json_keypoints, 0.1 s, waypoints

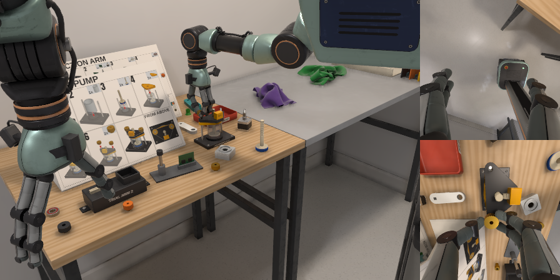R 573 -369 119, 0 0 -100, -92 39 0, 17, tips 0 -17 145, 12 17 147, -12 17 146. L 376 356 265, 0 0 -100, 0 -100 0, 126, tips 0 75 145, 12 -74 147, -12 -74 147. Base. Camera 4 639 586, 42 -79 -45, -89 -45 -5
{"right": {"points": [572.3, -369.4, 239.2, 589.5, -376.6, 119.2, 555.5, -362.1, 119.2], "thumb": [0.0, -17.1, 144.9], "index": [11.5, 16.8, 146.5], "middle": [-11.5, 17.0, 146.2]}, "left": {"points": [376.7, 356.3, 385.1, 376.4, 283.2, 265.1, 376.5, 429.3, 265.0], "thumb": [0.0, 75.1, 145.4], "index": [11.5, -74.1, 146.5], "middle": [-11.5, -74.1, 146.5]}, "base": [0.0, 0.0, 0.000]}

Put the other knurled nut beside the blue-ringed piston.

{"right": {"points": [571.8, -369.5, 252.3, 582.8, -374.3, 132.3, 561.6, -364.8, 132.2], "thumb": [0.0, -6.3, 140.6], "index": [11.5, 8.7, 143.5], "middle": [-11.5, 9.2, 143.2]}, "left": {"points": [376.4, 357.0, 384.9, 376.3, 283.8, 264.9, 376.3, 429.9, 264.8]}, "base": [-0.1, -0.1, 0.000]}
